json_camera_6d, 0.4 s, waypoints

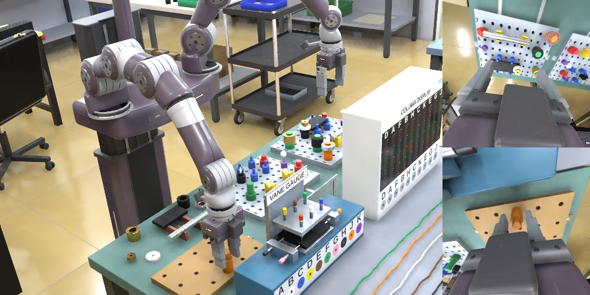R 15 259 1322, 10 88 46, -67 40 -63, 40. L 354 -195 1792, 9 89 46, -67 39 -63, 94. Base. Camera 892, -10 -89 -46
{"right": {"position": [0.015, 0.259, 1.322], "rotation": [0.739, 0.247, -0.627, -0.667, 0.402, -0.627], "gripper": 0.040}, "left": {"position": [0.354, -0.195, 1.792], "rotation": [0.737, 0.246, -0.629, -0.669, 0.394, -0.630], "gripper": 0.094}, "base": [0.000, 0.000, 0.000]}

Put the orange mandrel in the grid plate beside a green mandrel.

{"right": {"position": [0.016, 0.271, 1.329], "rotation": [0.732, 0.253, -0.633, -0.676, 0.393, -0.624], "gripper": 0.040}, "left": {"position": [0.354, -0.196, 1.793], "rotation": [0.737, 0.246, -0.630, -0.669, 0.394, -0.630], "gripper": 0.094}, "base": [0.000, 0.000, 0.000]}
